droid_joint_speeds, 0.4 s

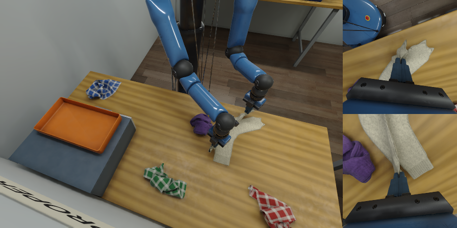R joints -21 35 57 0 -92 78, 602 -18 69, 0 0 -100, 84 54 0, 3. L joints 1 0 108 0 -106 -59, 441 225 69, 4 0 -100, 85 53 3, 3. Torso joints 728. Base. Camera 900 -262 885, -54 5 -84, 16 99 -4

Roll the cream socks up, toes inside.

[-0.02, 0.07, -0.26, 0.00, 0.40, 0.03, 0.99, 0.08, 0.15, -0.32, 0.00, 0.11, -0.08, 0.99, 0.000, 0.000, 0.000, 0.000]
